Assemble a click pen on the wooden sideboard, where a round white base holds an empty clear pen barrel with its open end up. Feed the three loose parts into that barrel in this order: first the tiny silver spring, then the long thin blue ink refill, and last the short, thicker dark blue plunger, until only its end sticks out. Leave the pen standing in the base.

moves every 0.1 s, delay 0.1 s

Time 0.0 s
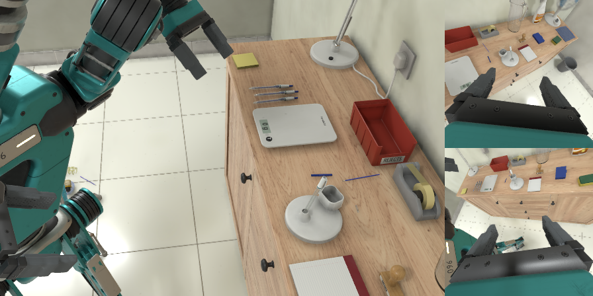C545 R446628347561566543545516412094e387646280 L499631452561566456447493416094e468577404

hold
R500502500 L500502500
R500509500e500508500 L500509500e500508500
R500517500e500517500 L500517500e500517500
R500523500e499522500 L500522500e501521500
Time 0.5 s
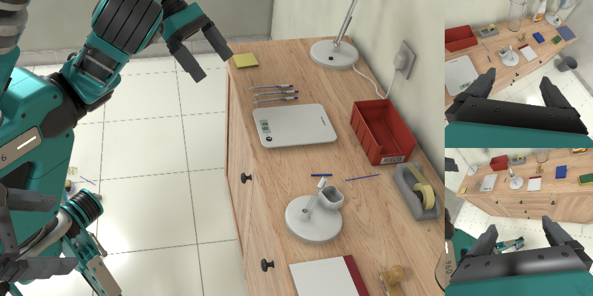C545 R446631347561566543545516412094e386647280 L499634452561566456447493416094e468578404

R500524500e498524500 L500525500e502521501
R500523500e498523500 L500524500e502521501
R500520500e500520500 L500520500e500520500
R500519500e500519500 L500519500e499520500
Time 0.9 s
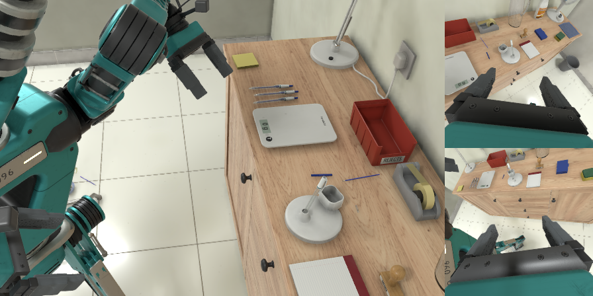C545 R446642347561566543545516412094e386658280 L499644452561566456447492416094e468588405

R500520500e500520500 L500519500e499520500
R500520500e500520500 L500519500e500520500
R500517500e502518500 L500517500e499520499
R500511500e504513500 L500511500e497517498
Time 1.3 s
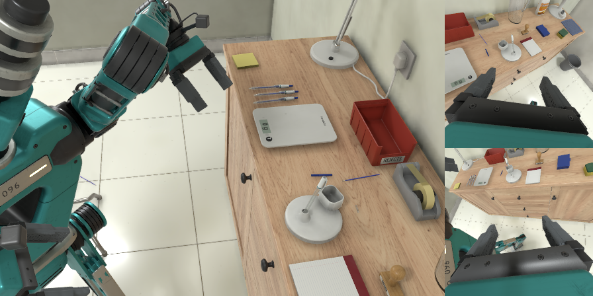C545 R446651347561566543545516412094e386666280 L499653452561566456447492416094e468597405

hold
hold
hold
hold
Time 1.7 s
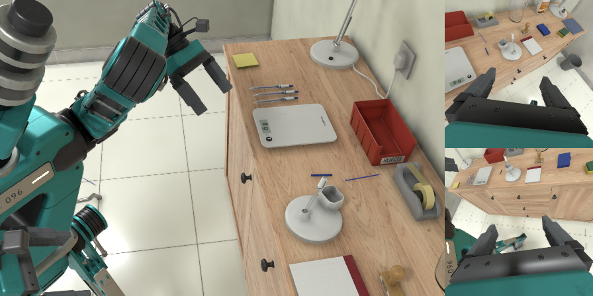C545 R446652347561566543545516412094e387669280 L499654452561566456447493416094e467601404

hold
L503503500501501500460e498499500
R500500500 L508505498502502499460e496498500
L520510496503504498460e498499499
L531517494505506496460e508506498
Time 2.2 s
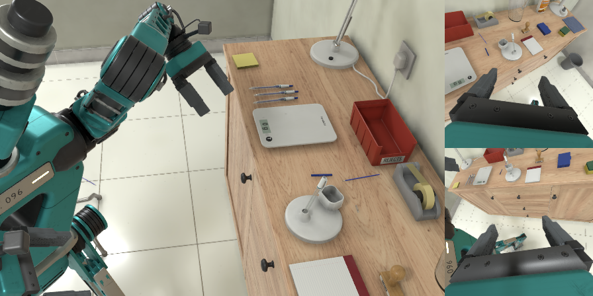C545 R446652347561566543545516412094e387670280 L501656451560567456445494416083e467600404

L539521492507507496466e517514496
L543523491508508496500e521517495
L545524491508510496500e522518498
L545525491508510496500
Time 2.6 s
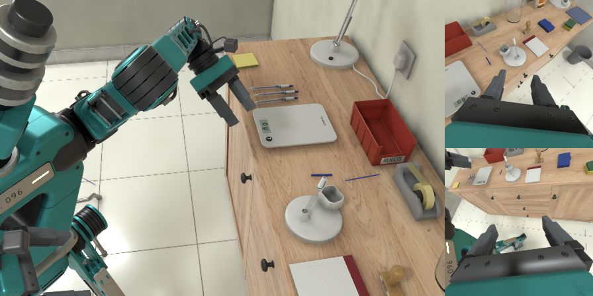C545 R446652347561566543545516412094e387669280 L517664448559568456437505423054e473605403

L544525491507510497500
L544524491506511497500
L544524491505512498500
L544525490504512499500
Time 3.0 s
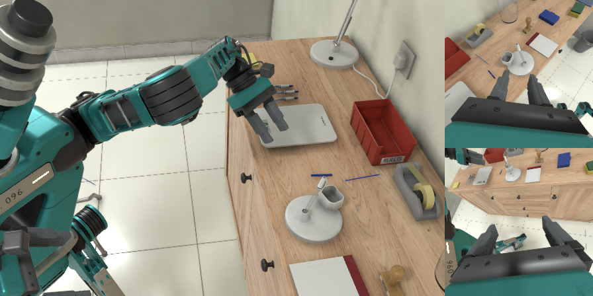C545 R446652347561566543545516412094e387670280 L534674444555570454427514433040e483614404

L544525490503512500500
L544525490501512502500
L543524490498512503500
L543524489496512503500
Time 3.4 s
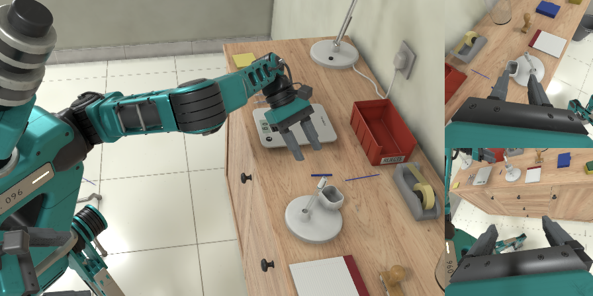C545 R446652347561566543545516412094e387670280 L556686439544572447414516451040e493624409

L543524489494510504500
L542523490493509504500
L538522491493507504500
L533522492493506503500
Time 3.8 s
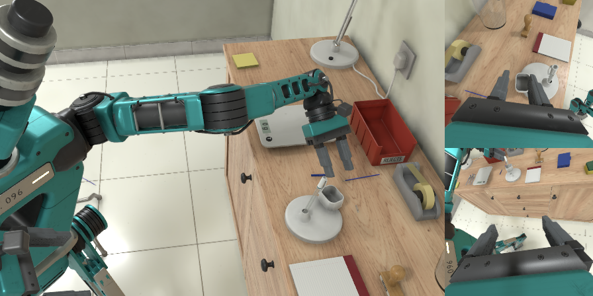C545 R446652347561566543545516412094e387670280 L572695435532570436407509463040e504637424

L526522494494504502500
L518521497496502502500
L510516498498501501500
L504511500499500500500
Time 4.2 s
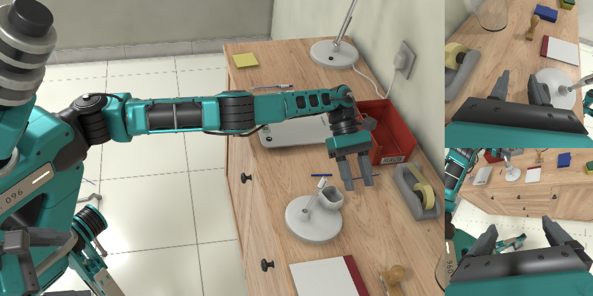C545 R446652347561566543545516412094e387670280 L586705432522565427404500471040e509652440

L501507500
hold
L500501500
hold
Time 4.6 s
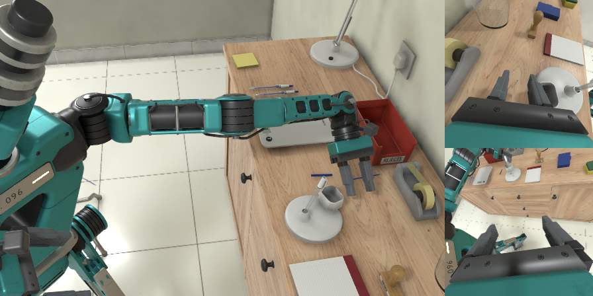C545 R446652347561566543545516412094e387670280 L587709431522564427404500471040e510656442

hold
L500504500500500500476
L500508499500501500500
L501514499
L502519499500501500500
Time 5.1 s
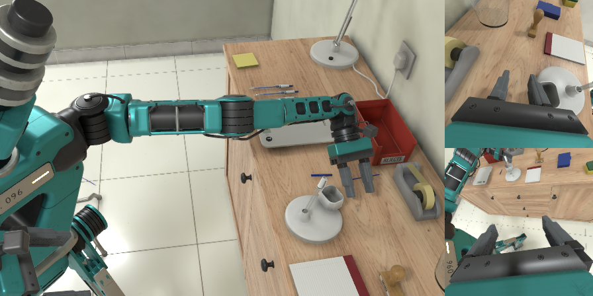C545 R446652347561566543545516412094e387670280 L587710431522564427404500471040e510657443

L502519498
L501517499
L500512499500501500500
L500508499
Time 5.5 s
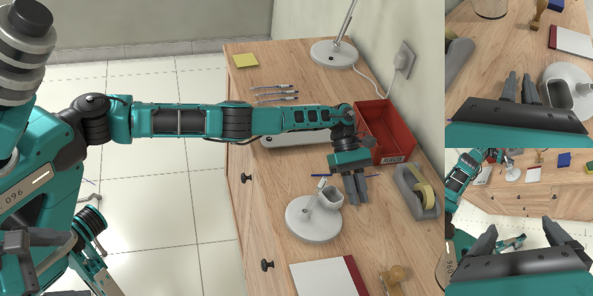C545 R446652347561566543545516412094e387670280 L588718431521564426404500473016e509664446

L501505500
hold
L500503500
hold
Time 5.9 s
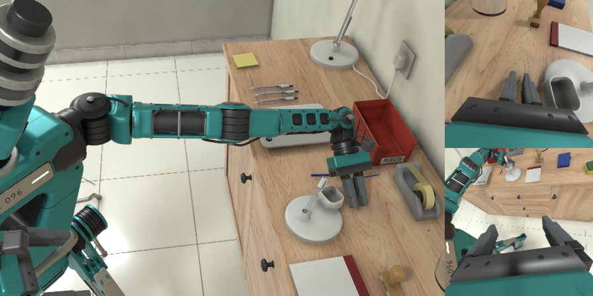C545 R446652347561566543545516412094e387670280 L588720430520564426404500474016e509667449

L500503500500500500484
hold
hold
hold
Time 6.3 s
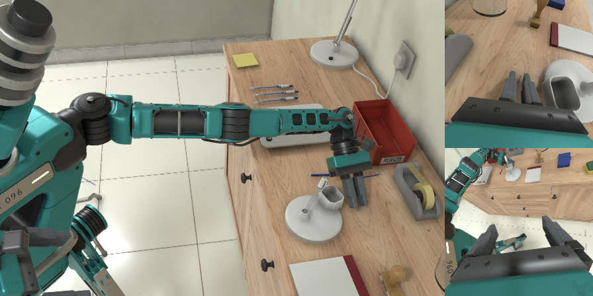C545 R446652347561566543545516412094e387670280 L588720430520563425404500474015e509667449

hold
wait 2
L500503500
hold
hold
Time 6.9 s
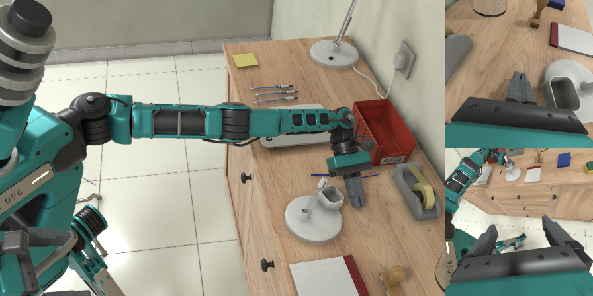C545 R446652347561566543545516412094e387670280 L588720430521563425404500474003e509667449

L500499500
L500495500
L500485499
L500477500
L499473500501501500500
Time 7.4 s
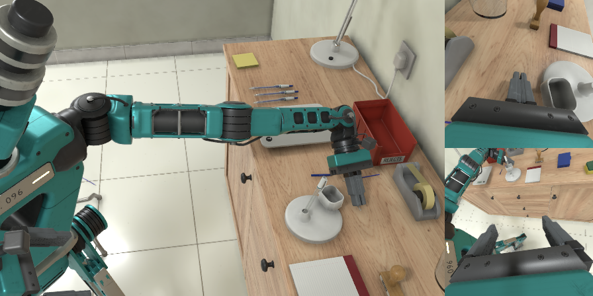C545 R446652347561566543545516412094e387670280 L588717430520564426404500473003e509664447

L497475499503502501500
L494478497506505501500
L491482497509508501500
L489484497511511501500
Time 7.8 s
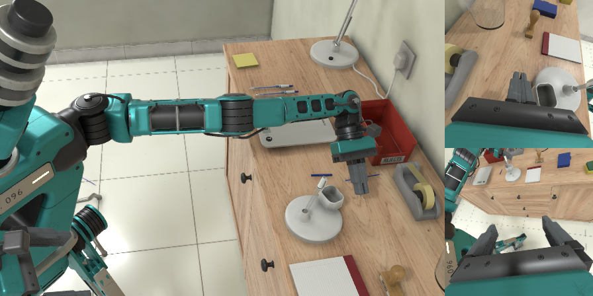C545 R446652347561566543545516412094e387670280 L586707430517568428403501477003e510656443

L487485497513512502500
L487485496514512502500
L487485497514512502500
L487485497514512502500
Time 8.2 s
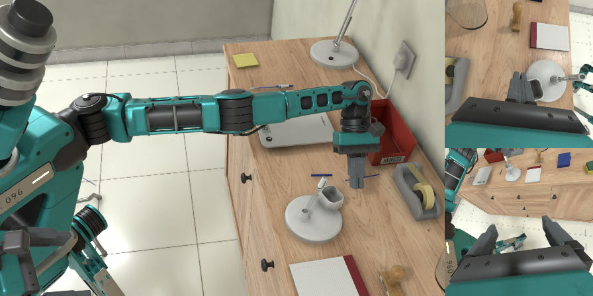C545 R446652347561566543545516412094e387670280 L581700428504580441400501494003e509650438

L487485497514512501500
L487484497514512501500
L488484498514511501500
L488484498514511502500
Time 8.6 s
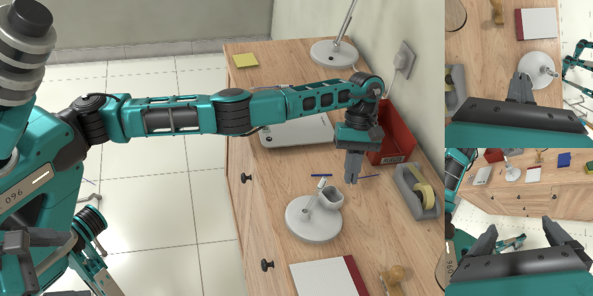C545 R446652347561566543545516412094e387670280 L576694427495590457401499510003e508645431

L488484498514511502500
L488484498514512501500
L488484498515511501500
L488483498515510501500
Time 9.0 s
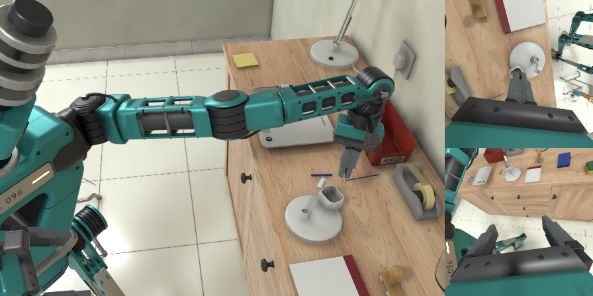C545 R446652347561566543545516412094e387670280 L571686427487597479404493526003e506641424

L489484499515509500500
L489485499515508500500
L490488498514506501500
L491496498511502501500
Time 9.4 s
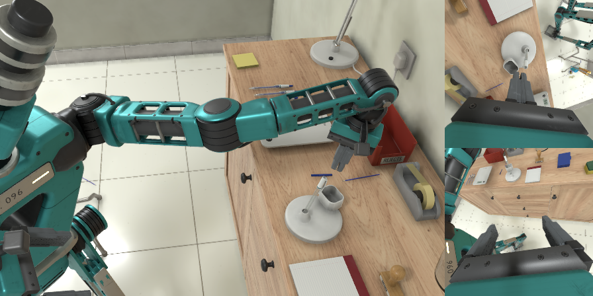C545 R446652347561566543545516412094e387670280 L566679426485599504409485538003e502639414

L493503498507499501500
L495506498504499500500
L497506499
L499504500
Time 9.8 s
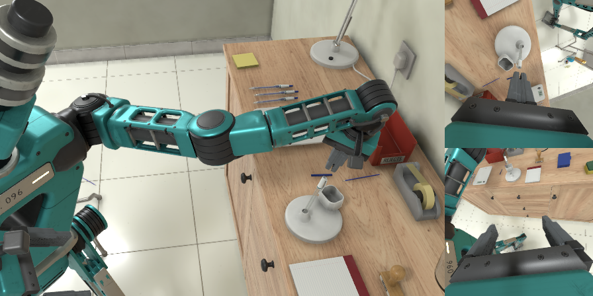C545 R446652347561566543545516412094e387670280 L562678425484597519410478538003e499641407

L500502500
L500501500
hold
hold
L499503499
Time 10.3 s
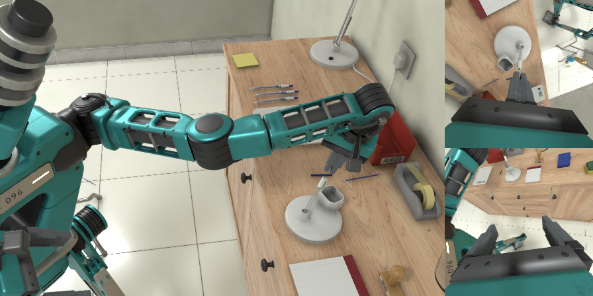C545 R446652347561566543545516412094e387670280 L562679425485597519410478537003e499641406

L498506498500500501500
L498508498
L498509499
L498508499
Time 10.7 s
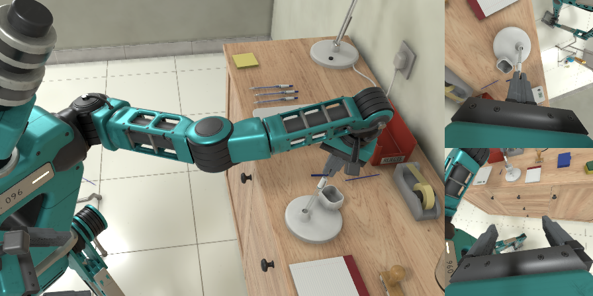C545 R446652347561566543545516412094e387670280 L561681424484597519410478538003e498642405

L498506499
L499504500
L499502501
L500502501501501499500
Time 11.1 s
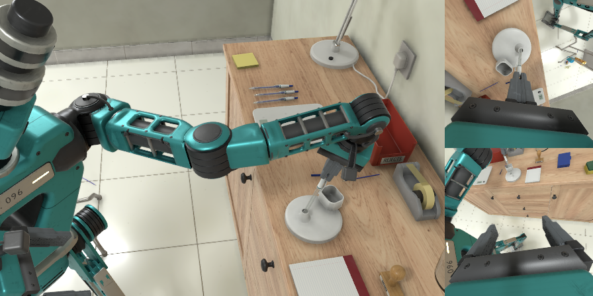C545 R446652347561566543545516412094e387670280 L560684424484597519410478537003e498644403

L500502500504501498500
L499502499509502496500
L498503498512503495500
L498503498511503495500
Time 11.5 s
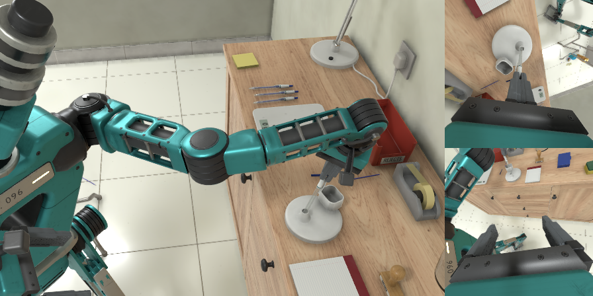C545 R446652347561566543545516412094e387670280 L560685424486596523410478538003e495646399

L499504498509502496500
L499503499506501498500
L499501499503501499500
hold
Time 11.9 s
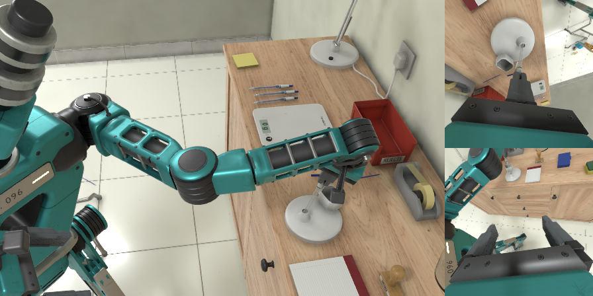C545 R446652347561566543545516412094e387670280 L560687423494592539410478538003e491650392

hold
hold
L500501500500500500521
hold
L500500500
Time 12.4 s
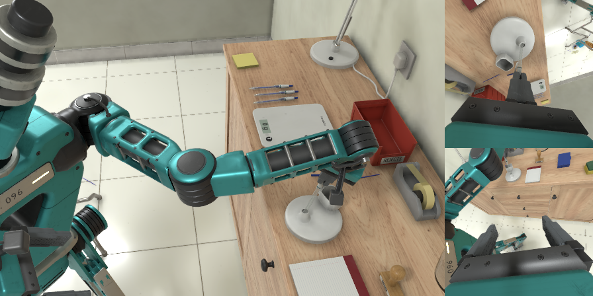C545 R446652347561566543545516412094e387670280 L559687423494592540410478538003e491650392

hold
hold
hold
hold
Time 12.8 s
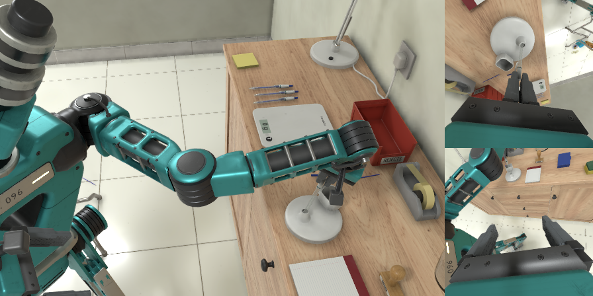C545 R446652347561566543545516412094e387670280 L559687423494592540410478538013e491650392

hold
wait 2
L501497500500500500516
L502493501
L504487502
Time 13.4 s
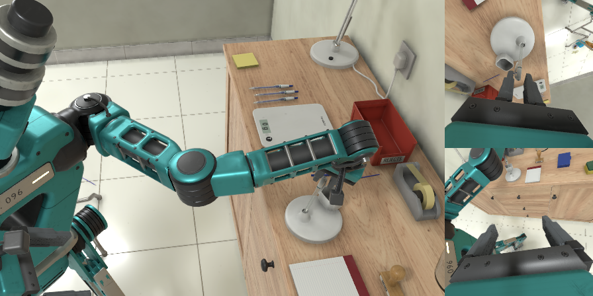C545 R446652347561566543545516412094e387670280 L560686423494592540410478538024e491650392

L505483503500499500500
L506485504499496498500
L505490504497494496500
L506494505495490494500
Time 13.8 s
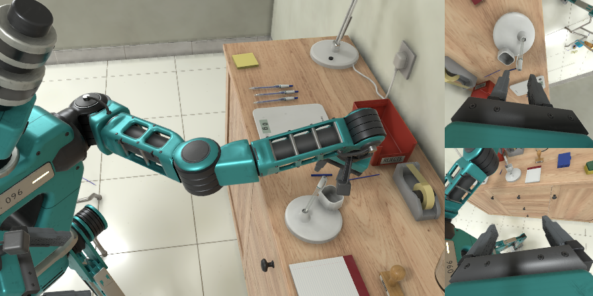C545 R446652347561566543545516412094e387670280 L562680424494592539409479536040e493646396

L507495506493487493500
L508496507493486492500
L508497506493486491500
L507497507493485491500
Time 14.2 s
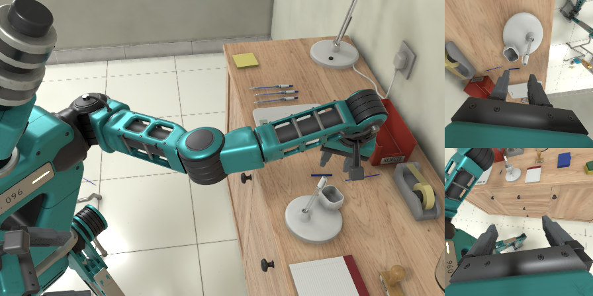C545 R446652347561566543545516412094e387670280 L564678427497595531403490523040e495643399

L508498507492485491500
L508499507492486491500
L508499507493486492500
L508499507493485492500
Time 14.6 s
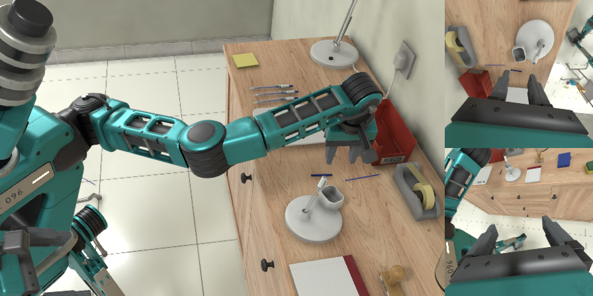C545 R446652347561566543545516412094e387670280 L568677430506598519400507498040e496641401

L508500507492485491500
L508501507493486491500
L508501507493486492500
L509502507493485492500
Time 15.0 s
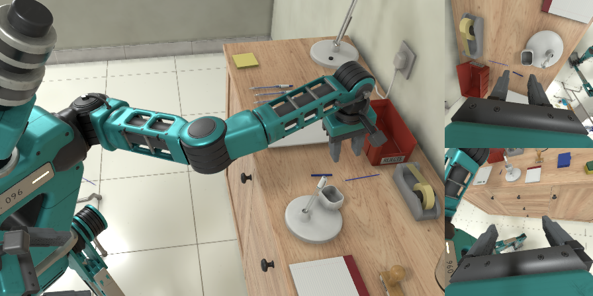C545 R446652347561566543545516412094e387670280 L571677433515598510405518474040e496640402

L508503508493485491500
L508504508493486491500
L509504507493486491500
L509505508492485492500
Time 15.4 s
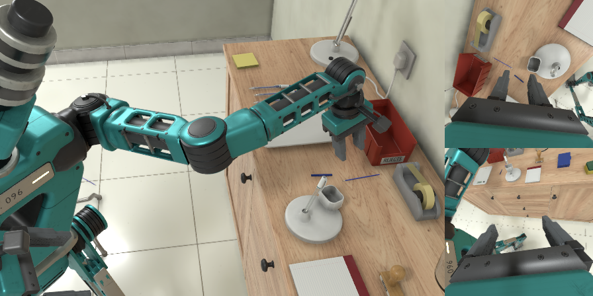C545 R446652347561566543545516412094e387670280 L575678436527596504416525451040e496640402

L508505508492485492500
L508506509493486491500
L509507508493486491500
L509507508493485491500
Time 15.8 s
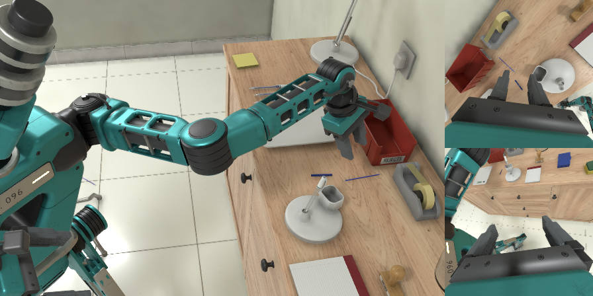C545 R446652347561566543545516412094e387670280 L579680440539592500433528431040e496641401

L508508509493485492500
L508508509493486492500
L509509509493486491500
L508510509493485491500
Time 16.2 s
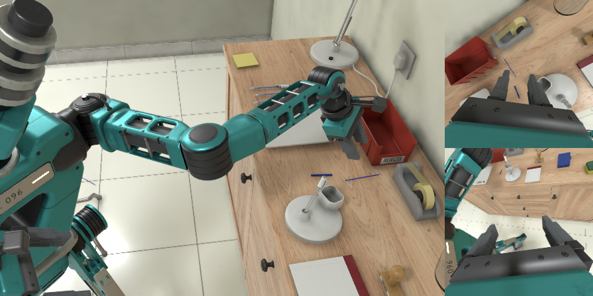C545 R446652347561566543545516412094e387670280 L582683443549587500451527417040e496643400

L508511509493485492500
L508511509493485492500
L508512510493485491500
L508513509492486491500
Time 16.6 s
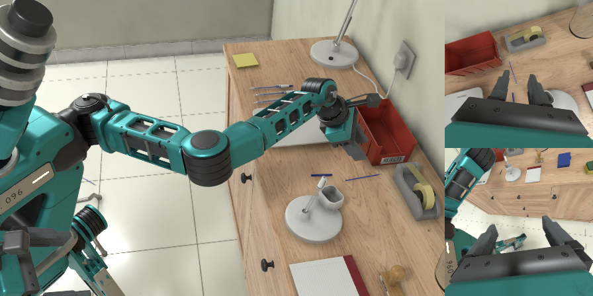C545 R446652347561566543545516412094e387670280 L586688448561579504478521405040e496646399

L508513509492486491500
L508514510493486492500
L507515510493486492500
L507517509494486492500
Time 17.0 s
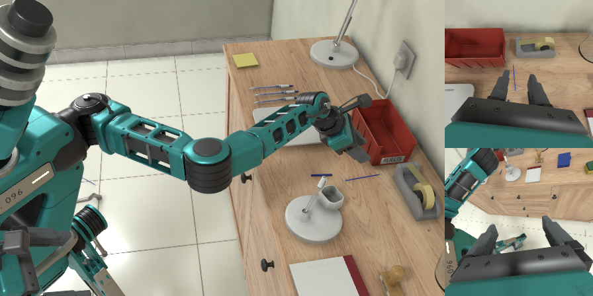C545 R446652347561566543545516412094e387670280 L590694452569572509502511401040e496651399

L506519508494487493500
L504519505496491495500
L503518505498495496500
L502514502499498498500
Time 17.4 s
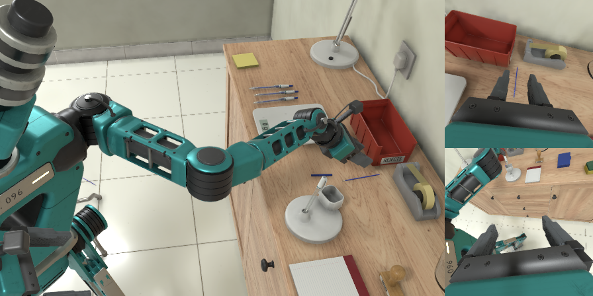C545 R446652347561566543545516412094e387670280 L592702456574565517521502402040e497656399

L500509501
L500504499
L500502499
hold
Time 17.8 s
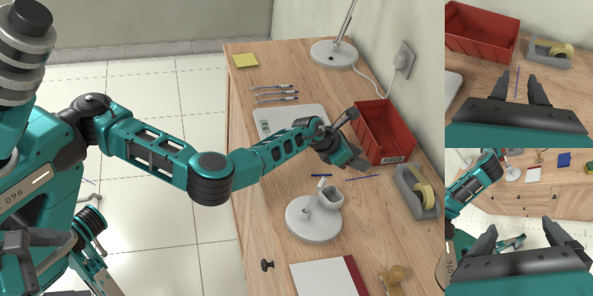C545 R446652347561566543545516412094e387670280 L593707457575564518523500403040e497659399

hold
hold
L502502500
L506504501500500500476
L514509504
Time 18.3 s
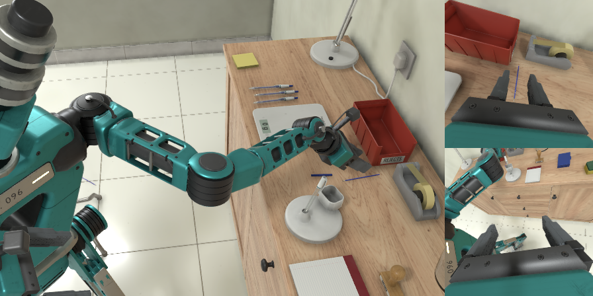C545 R446652347561566543545516412094e387670280 L593707456575564518523500403040e497660399

L522514505
L525519505
L524520505
L518518504
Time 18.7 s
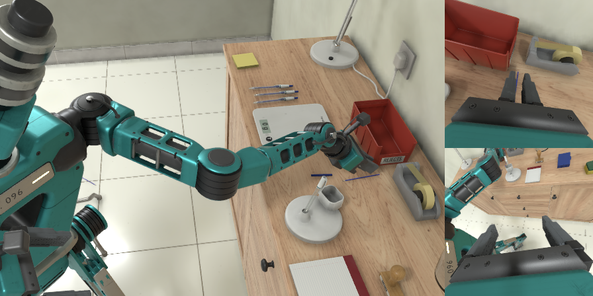C545 R446652347561566543545516412094e387670280 L602713458574564518523500403016e501664407

L511515503
L505511501
L501507501
L500503500
